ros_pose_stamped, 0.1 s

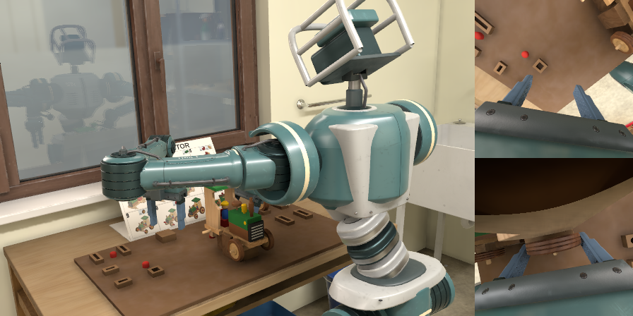R 437 53 76, 0 42 -91, 100 1 0, 88. L 376 331 164, 0 0 -100, -86 -50 0, 76. Base. Camera -710 852 640, 79 -55 -25, -58 -81 -4
right_pose: {position: {x: 0.4374, y: 0.0534, z: 0.0757}, orientation: {x: -0.685, y: -0.695, z: -0.153, w: 0.153}}
right_gripper: {position: 0.0883}
left_pose: {position: {x: 0.3763, y: 0.3311, z: 0.1636}, orientation: {x: 0.867, y: -0.498, z: 0.001, w: 0.000}}
left_gripper: {position: 0.0763}
base: {forward: 0.0000, left: 0.0000, turn_left: 0.000}

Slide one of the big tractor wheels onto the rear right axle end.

right_pose: {position: {x: 0.4375, y: 0.0535, z: 0.0757}, orientation: {x: -0.685, y: -0.695, z: -0.154, w: 0.154}}
right_gripper: {position: 0.0783}
left_pose: {position: {x: 0.3763, y: 0.3311, z: 0.1638}, orientation: {x: 0.867, y: -0.498, z: 0.001, w: 0.000}}
base: {forward: -0.0002, left: 0.0002, turn_left: 0.000}
